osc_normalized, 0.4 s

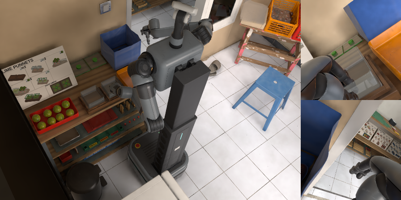R 574 -207 138, -8 3 -100, 96 -28 -9, 96, tips 17 -13 122, 29 104 124, 6 107 125, -13 40 67. L 294 220 69, 15 -6 -99, -99 -7 -15, 0, tips 16 -40 123, 24 -53 125, 6 -55 125, -14 -43 56. Base. Camera -755 814 1726, 43 -37 -82, -57 -82 7

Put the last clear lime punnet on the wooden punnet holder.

[0.000, 0.000, 0.000, 0.000, 0.000, 0.000, -1.00, 0.000, 0.000, 0.000, 0.000, 0.000, 0.000, 0.000, 0.000, 0.000, 0.000, 0.000, 0.000, 0.000, 0.000, 0.000, 0.000, 0.000, 0.000, 0.92, -0.018, 0.140, 0.053, 0.007, -0.098, 0.033, 0.000, -0.062, 0.020, 0.000, 0.000, 0.000, 0.000, 0.000, 0.000]
